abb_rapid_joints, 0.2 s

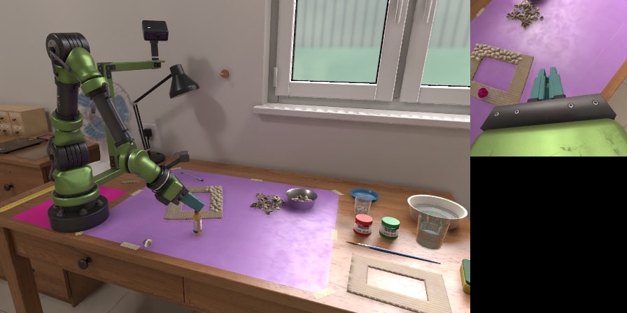R joints 25 17 13 135 75 40 33, 386 52 95, 48 53 -70, 74 -67 0, 9. Camera 755 -638 502, -33 89 -32, 94 35 0
MoveAbsJ [24.8,16.7,13.3,134.7,75.1,40.2,32.9], vmax, fine, tool0;
g_MoveTo 9.0;

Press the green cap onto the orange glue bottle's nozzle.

MoveAbsJ [24.4,16.4,13.1,134.4,73.9,39.7,34.8], vmax, fine, tool0;
g_MoveTo 40.0;
